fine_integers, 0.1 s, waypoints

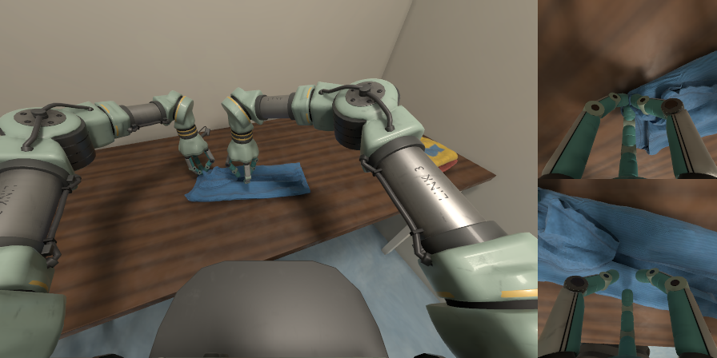R 554 85 855, 2 6 -100, -19 -98 -6, 28, tips 0 -22 147, 19 11 147, -19 11 147. L 617 257 822, -4 -3 -100, 16 -99 2, 3, tips 0 13 144, 7 -1 147, -8 -1 146. Base. Head 0 45. Camera 108 2 1286, 70 0 -71, 0 -100 0
55372,8474,85480,-30691,2956,-211,2846,0,-2231,14650,1929,1131,14655,-1908,1100,14704,61715,25705,82166,31025,2554,-615,270,0,1315,14440,713,-88,14661,-767,-82,14614,0,0,0,-12,7852

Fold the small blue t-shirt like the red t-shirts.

51857,12877,84639,-30841,2978,164,2907,0,-2116,14675,1938,1140,14651,-1902,1083,14708,61759,25732,82130,31043,2715,-622,4016,0,-1334,12674,-3173,1778,10884,2979,1770,10946,5,-10,-1,-12,7847
